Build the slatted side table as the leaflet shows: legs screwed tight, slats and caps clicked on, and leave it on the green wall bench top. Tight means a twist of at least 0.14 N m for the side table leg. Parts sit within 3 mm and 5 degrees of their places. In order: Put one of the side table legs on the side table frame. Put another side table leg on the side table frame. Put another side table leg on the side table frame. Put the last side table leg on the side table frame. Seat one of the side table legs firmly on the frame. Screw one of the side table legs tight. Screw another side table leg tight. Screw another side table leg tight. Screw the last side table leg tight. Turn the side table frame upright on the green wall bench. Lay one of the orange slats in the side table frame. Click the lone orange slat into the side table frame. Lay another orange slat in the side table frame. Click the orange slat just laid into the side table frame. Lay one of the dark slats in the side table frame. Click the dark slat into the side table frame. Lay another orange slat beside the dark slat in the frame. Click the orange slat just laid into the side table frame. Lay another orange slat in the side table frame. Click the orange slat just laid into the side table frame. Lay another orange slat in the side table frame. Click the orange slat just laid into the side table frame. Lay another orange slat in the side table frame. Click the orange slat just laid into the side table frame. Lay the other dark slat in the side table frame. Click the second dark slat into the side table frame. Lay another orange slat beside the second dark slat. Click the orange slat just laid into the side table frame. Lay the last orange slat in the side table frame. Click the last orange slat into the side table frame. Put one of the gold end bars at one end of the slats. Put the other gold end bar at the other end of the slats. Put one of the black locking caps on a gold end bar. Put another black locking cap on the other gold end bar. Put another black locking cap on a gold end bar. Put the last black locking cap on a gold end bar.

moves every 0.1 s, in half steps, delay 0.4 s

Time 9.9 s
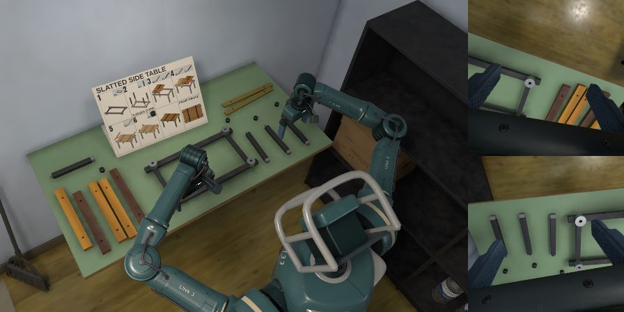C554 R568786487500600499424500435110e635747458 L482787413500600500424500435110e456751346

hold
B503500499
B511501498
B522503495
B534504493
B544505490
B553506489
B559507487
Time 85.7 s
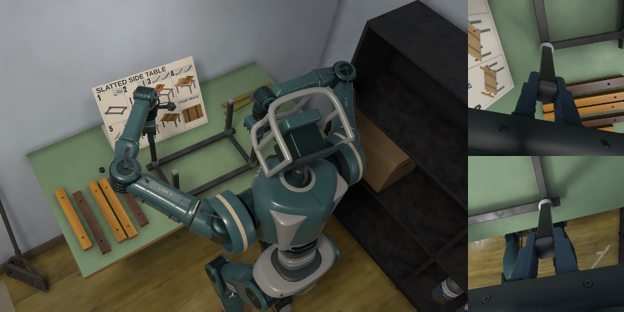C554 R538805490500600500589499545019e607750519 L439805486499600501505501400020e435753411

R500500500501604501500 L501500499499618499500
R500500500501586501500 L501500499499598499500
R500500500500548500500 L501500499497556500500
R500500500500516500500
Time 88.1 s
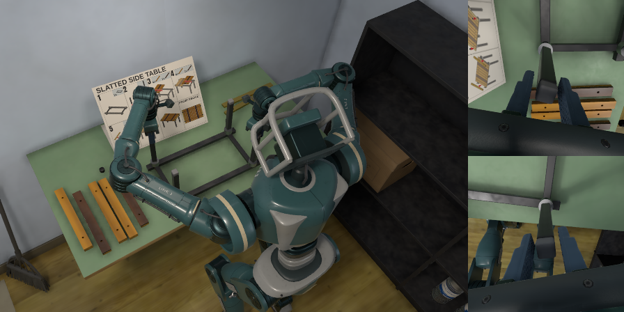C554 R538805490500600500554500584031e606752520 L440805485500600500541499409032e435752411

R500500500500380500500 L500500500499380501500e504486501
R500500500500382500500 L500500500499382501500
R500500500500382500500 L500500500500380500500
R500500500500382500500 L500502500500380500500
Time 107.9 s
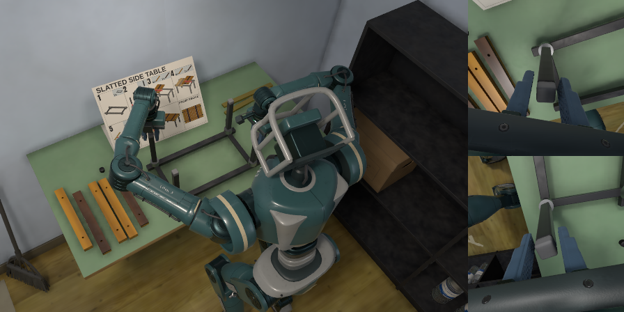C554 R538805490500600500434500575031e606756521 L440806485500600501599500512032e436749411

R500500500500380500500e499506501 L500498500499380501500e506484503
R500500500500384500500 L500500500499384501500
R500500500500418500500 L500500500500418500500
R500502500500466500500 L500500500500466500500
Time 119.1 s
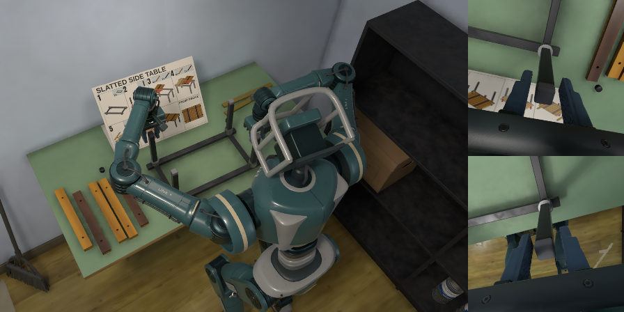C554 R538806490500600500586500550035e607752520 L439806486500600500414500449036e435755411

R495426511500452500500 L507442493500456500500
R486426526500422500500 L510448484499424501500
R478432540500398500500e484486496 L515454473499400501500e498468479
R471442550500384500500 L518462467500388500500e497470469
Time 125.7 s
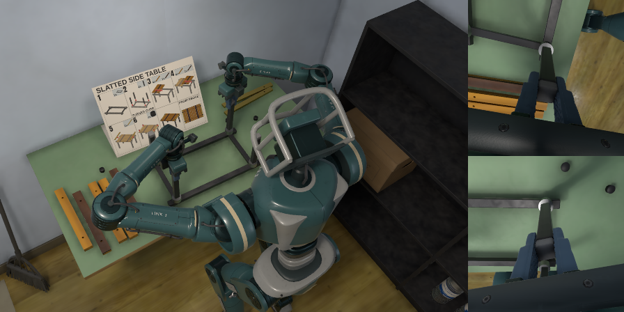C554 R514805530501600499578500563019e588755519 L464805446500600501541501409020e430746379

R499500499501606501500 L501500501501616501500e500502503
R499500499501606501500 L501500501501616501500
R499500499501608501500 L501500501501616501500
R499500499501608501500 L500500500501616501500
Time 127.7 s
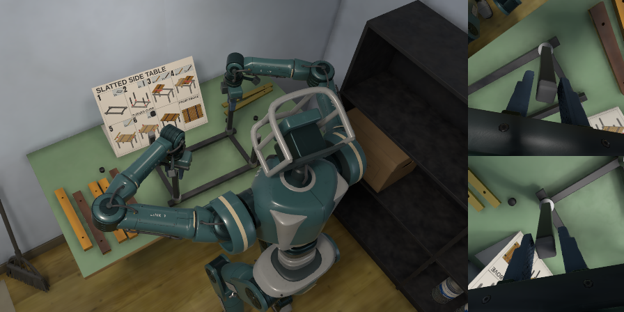C554 R514805530500600500523500403031e588750519 L464805446499600501402499519032e429750380

R499500499500382500500 L500498500500380500500
R500500500499380499500 L499500501500380500500e501492499
R500500500501380499500 L499500501500380500500
R500500500501380499500 L500500500500382500500
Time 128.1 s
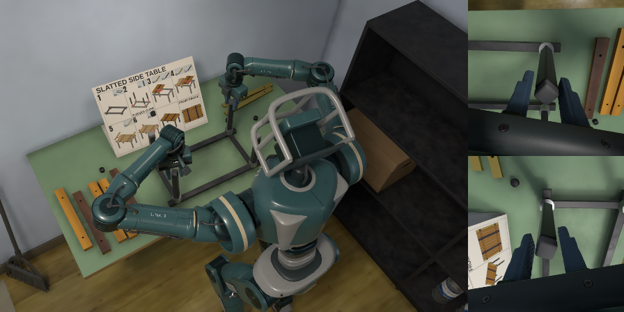C554 R514805530500600501577501436031e588751519 L464805446500600501410500457032e429750379

R500500500500380500500 L501500499501380499500e503492497
R500500500499382499500 L500500500501380499500
R500500500501382499500 L500500500500380500500
R500500500501380499500 L500500500500380500500e504488501
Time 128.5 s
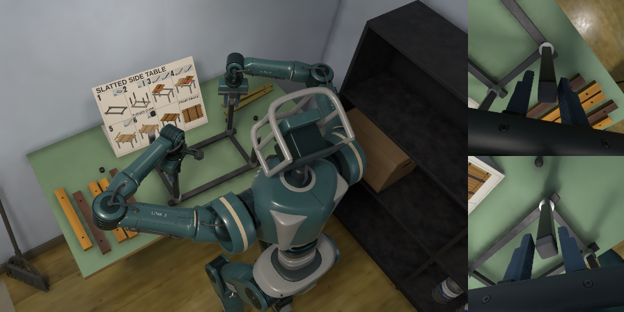C554 R514805530500600501599500516031e588753519 L464805446499600500473500404032e430748380

R500500500500382500500 L500500500500382500500
R500500500499382499500 L500500500500382500500
R500502500499382499500 L500500500500382500500e501490496
R500500500500380500500 L500500500500382500500
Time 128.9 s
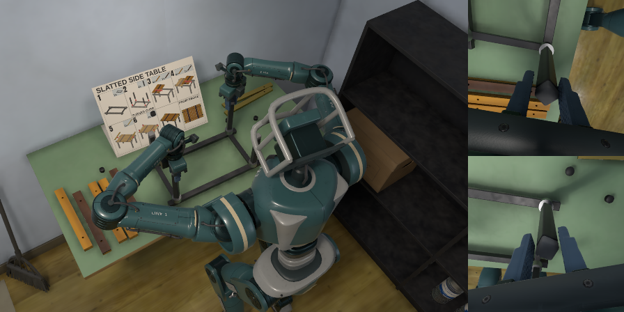C554 R514805530500600501552499585031e588755520 L464805446500600500556501417032e430747379

R500500500500380500500 L500500500500382500500
R500500500501380499500e500498500 L500500500500380500500e504488499
R500500500501380499500 L500500500500380500500
R500500500500382500500 L500500500500380500500
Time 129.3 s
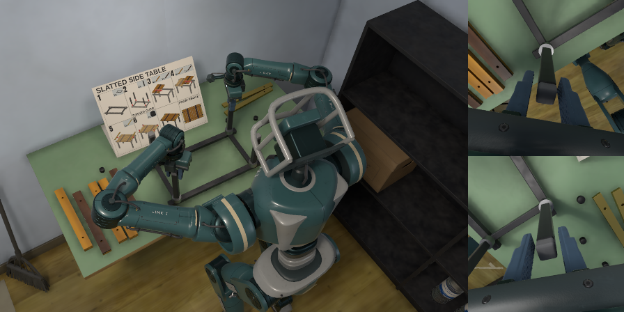C554 R514805530500600500470500596031e588757520 L464805446500600501599500487032e431744379

R500500500499382499500 L500500500500380500500e504488499
R500500500500388497500 L500500500501388501500
R499500499501428499500 L500498500501430501500
R500500500500472500500 L500500500500474500500
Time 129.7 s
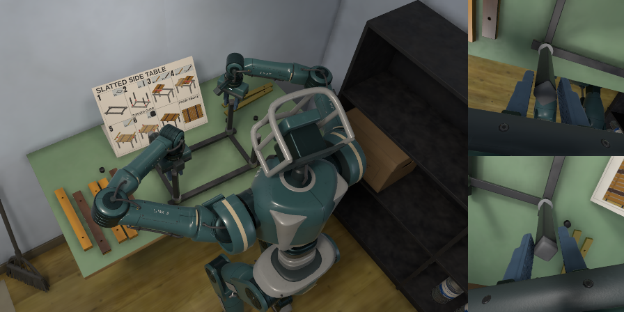C554 R514805530500600501408500539031e588757520 L465805446500600501575499567032e432742379

hold
hold
R500500500500502500468 L500500500500500500468
hold
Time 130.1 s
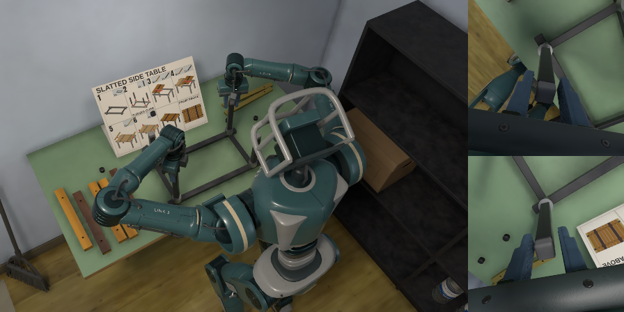C554 R514805530500600501403501477031e587758520 L465805446500600501520499598032e432740379

hold
hold
hold
hold
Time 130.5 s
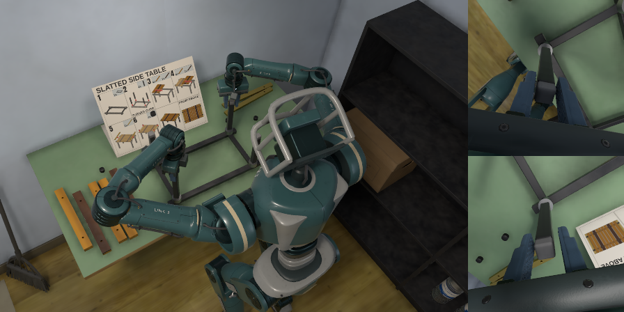C554 R514805530500600500403500477031e588758520 L464805446500600501519499598022e432740379

R499500499
hold
R499500499500506500500 L500500500500508500500
R499500499500546500500 L500500500500548500500
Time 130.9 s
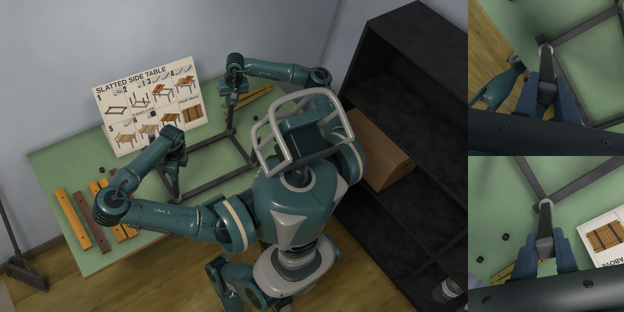C554 R514805530500600500403501477020e588758520 L464805446500600501519499598020e432740379

R499500499500592500500 L500500500500592500500e497506500
R499500499500614503500 L500500500500614500500
R499500499500618503500 L500500500500618500500
R499500499500618503500 L500500500500618500500e497508500
R499500499500620503500 L500500500500620500500
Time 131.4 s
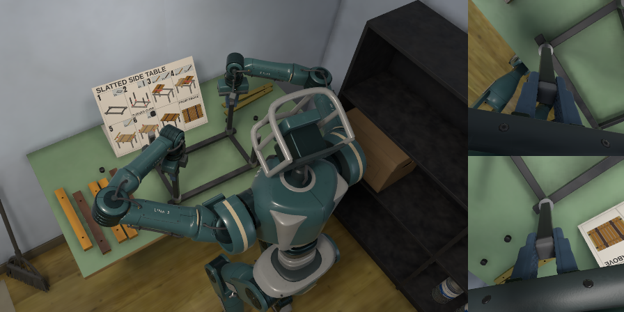C554 R514805530501600500401501490019e587758520 L464805446500600501533499595020e432741379

R499500499500620503500e504488499 L500500500500620500500
R499500499500620503500 L500500500500620500500
R499500499501620501500 L500500500500620500500e499506501
R499500499501618501500 L500500500500618500500
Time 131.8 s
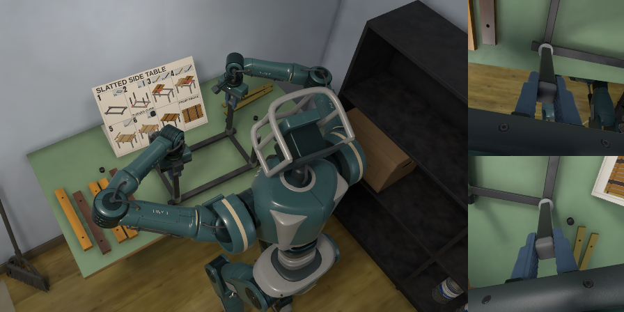C554 R514805530501600500426501567019e587757520 L464806446500600501592500539020e431743379

R500500497503618503500 L500500500501620501500
R499500499503620503500 L500500500501620501500e499506501
R499500499503620503500 L499500501501620501500
R499500499501618501500 L499500501501620501500
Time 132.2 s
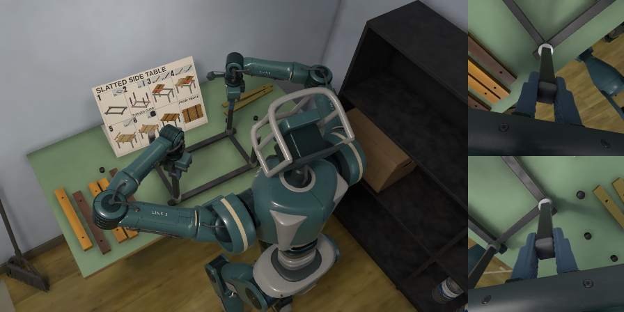C554 R514805530501600500503500600019e587755519 L465806446500600501590500456020e431745379

R499500499501620501500 L499500501501620501500
R499500499501618501500 L499500501501618501500e499504499
R499500499501618501500 L499500501501620501500
R499500499501618501500 L500500503501620501500
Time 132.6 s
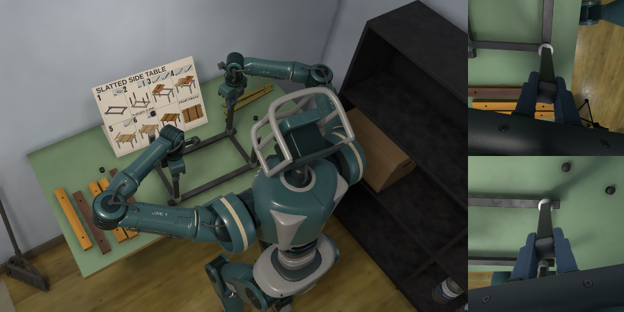C554 R514805530501600499577500564019e588754519 L465806446500600500525500403020e430747379

R499500499503620500500 L500500503501620501500e499506501
R499500499503618500500e500486497 L500500503501618501500
R499500499503618500500 L500500503501618501500
R499500499503610500500 L500500503501612501500
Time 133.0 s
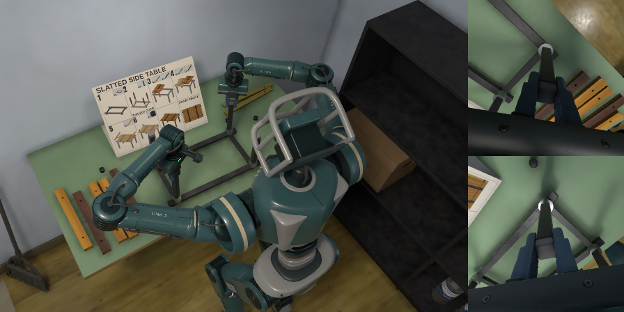C554 R514805530500600499599500483019e588753519 L464806446500600500443500418020e430748379

R499500499503572500500 L500500503501574501500
R497500500503528500500
L500500503503504500500
hold
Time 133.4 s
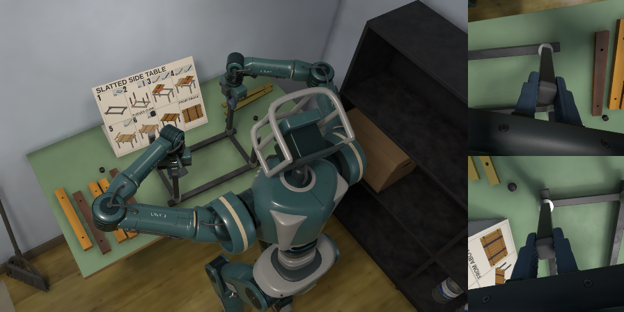C554 R514805530500600500552500415019e588751519 L464806446500600500401500489020e429750379

hold
R499500499503498500512 L500500503503500500512
hold
hold
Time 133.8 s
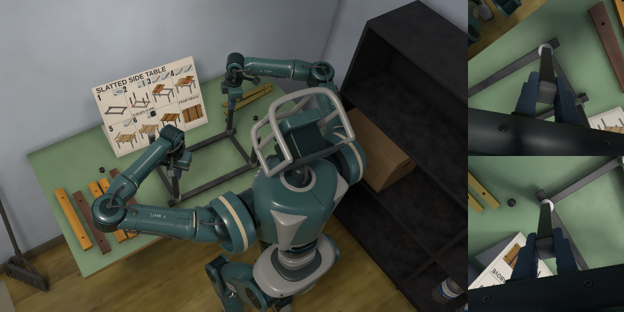C554 R514805530500600500521500402019e588751519 L464806446500600500402500522020e429751379

hold
R501500501500492500500 L501500499500490500500
R499500501500452500500 L501500499500450500500e503490500
R499500501500408500500 L501500501500408500500
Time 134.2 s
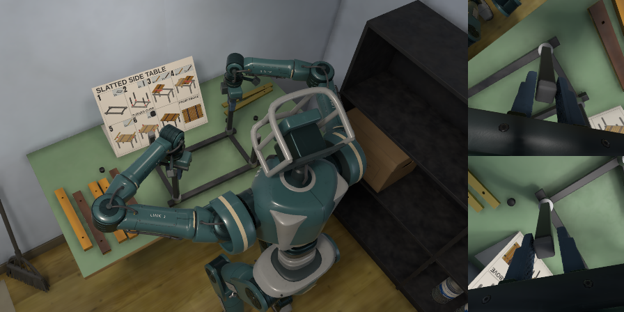C554 R514805530500600500522500402031e588751519 L464806446500600501403500522029e429751379

R500500500500386500500 L501498501500386500500
R500500500500380497500 L500500500500382500500
R500502500500382497500 L499500499500382500500e501492499
R499500499500380500500 L499500499500380500500
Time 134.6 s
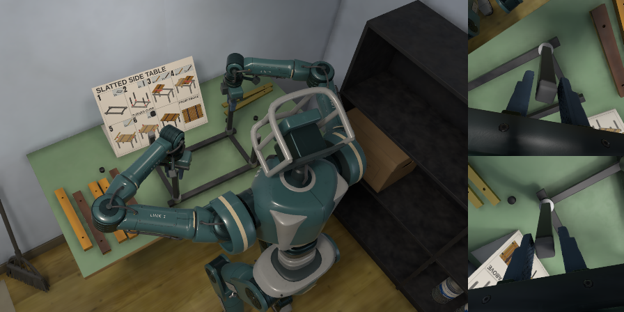C554 R514805530500600501535501406031e588751519 L464806446500600501400500508032e429750379

R500500500500382500500 L500500500501382499500e503488497
R500500500500380500500 L500500500501382499500
R500500500500382500500 L500500500500382500500
R500500500501380499500 L500500500500380500500e503490500
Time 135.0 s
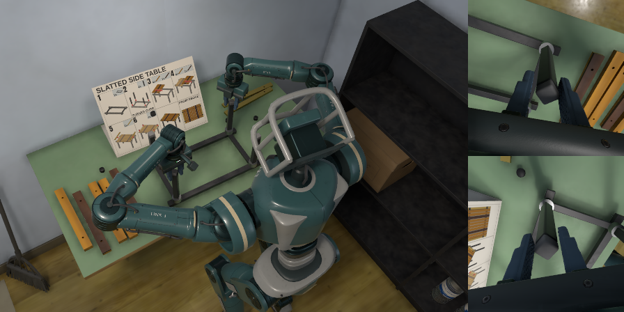C554 R514805530500600500593500464031e588753519 L465806446499600501427500432032e430749380

R500500500501382499500 L500500500500380500500
R500500500500380500500 L500500500500380500500
R500500500499380499500e500500500 L500500500500380500500e503490500
R500502500500382497500 L500500500501382499500
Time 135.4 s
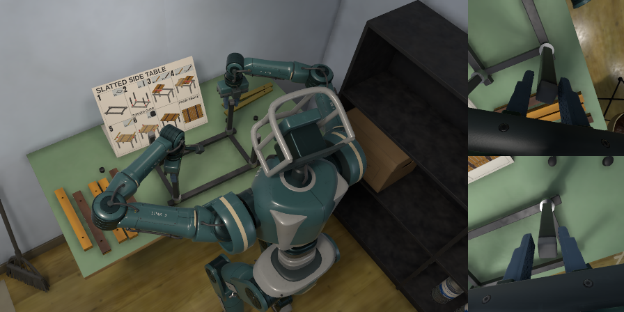C554 R514805530500600500589500546031e588755520 L464806446500600501503501400032e430747379

R500500500501382499500 L500500500501382499500
R501500499500380500500 L500500500500380500500e504488501
R500500500500380500500 L500500500500380500500
R500500500500382500500 L500498500500382500500
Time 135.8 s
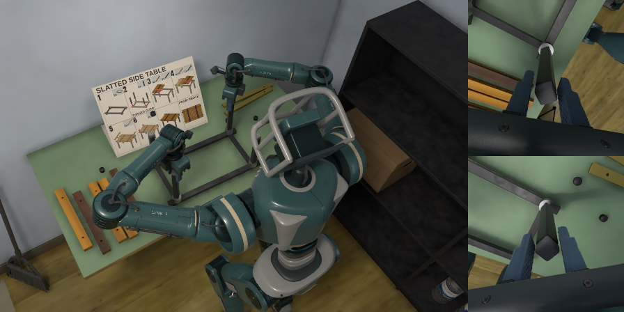C554 R514805530500600500523500597031e588756520 L464806446500600500578500437032e431745379

R500500500501380499500 L500500500500380500500e504488501
R500500500500380497500 L500500500500380500500
R500500500499382499500 L500500500500382500500
R500500500499388499500 L500500500500388500500e504488499
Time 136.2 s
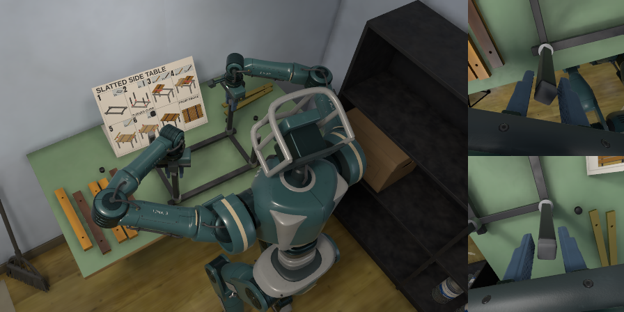C554 R514805530500600500442500582031e588757520 L465806446500600501599500517032e431743379

R500500500500428500500 L500500500500428500500
R500500500500472500500 L500500500500472500500
L500500500
hold
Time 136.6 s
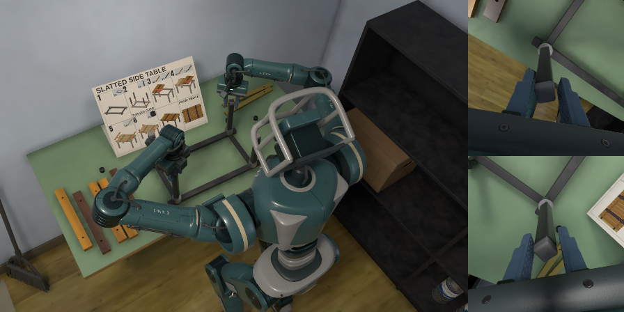C554 R514805530500600500400500509031e587758520 L465806446500600501551499586032e432742379

R500500500500500500468 L500500500500500500468
hold
hold
hold
